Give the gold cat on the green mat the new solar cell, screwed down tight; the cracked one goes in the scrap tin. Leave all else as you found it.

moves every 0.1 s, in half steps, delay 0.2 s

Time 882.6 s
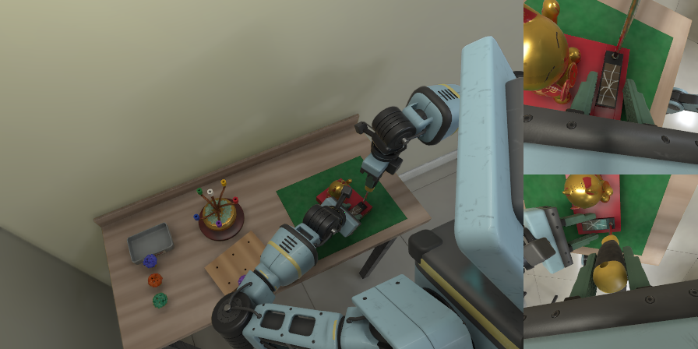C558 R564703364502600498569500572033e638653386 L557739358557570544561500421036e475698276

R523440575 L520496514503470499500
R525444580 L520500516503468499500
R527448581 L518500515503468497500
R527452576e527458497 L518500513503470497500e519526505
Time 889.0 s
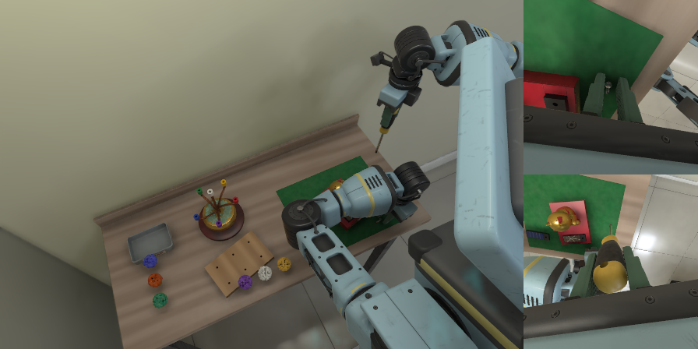C558 R574678394501600498569501573033e649639386 L579748354490599494553500415018e514693329

L500472500501500498500
L494454500504498495519
L478446502509498488500
L464452505512496481500
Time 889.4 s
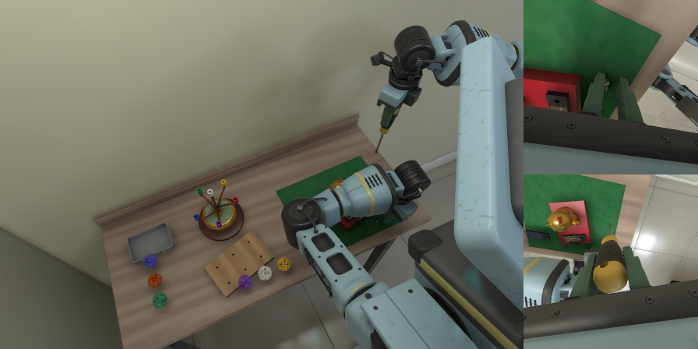C558 R574678394501600498569501573033e649639386 L579745354491599494553500415018e513692329

L455472506514496475500
L450488507517496472500
L448494506519496473500
L450496507519496473500
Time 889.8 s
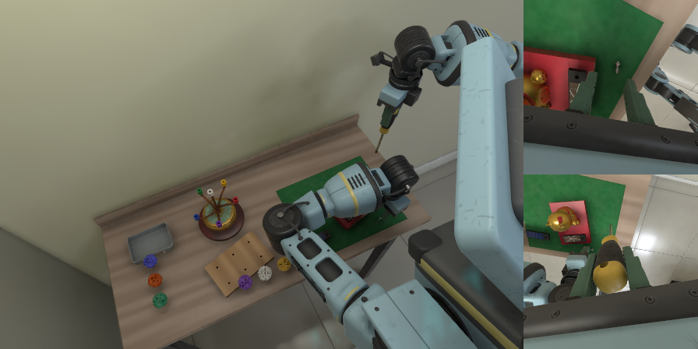C558 R574678394501600498569501573033e649639386 L573736355504600503555500417037e501689322

L450496507518496475500
L455494506517496477500
L466496506513498482500
L477498504507500488500
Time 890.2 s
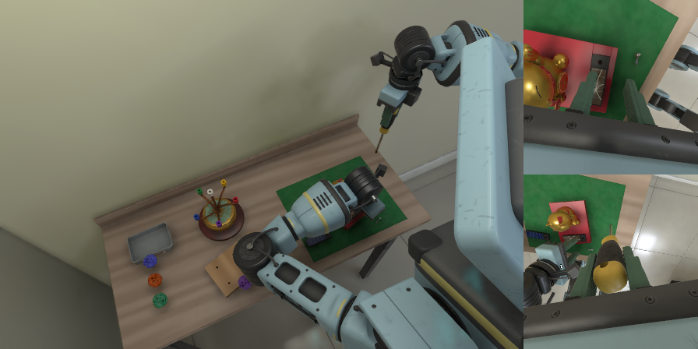C558 R574678394501600498569501573033e649639386 L561735357524596517558500419037e485691305

hold
hold
hold
hold
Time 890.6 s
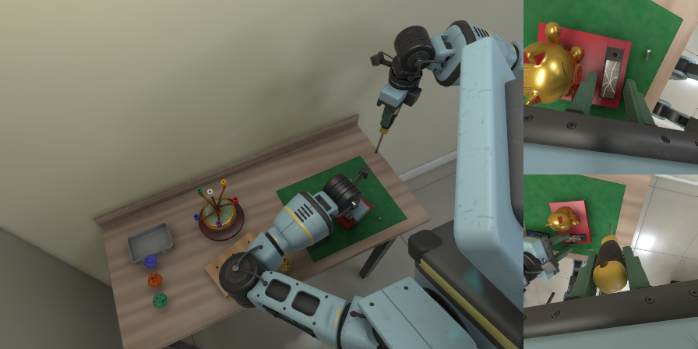C558 R574678394501600498569501573033e649639386 L556734357533591524559500419037e479691296

L507512503502496501500
L516524508
L514526508500496500500
L507524505
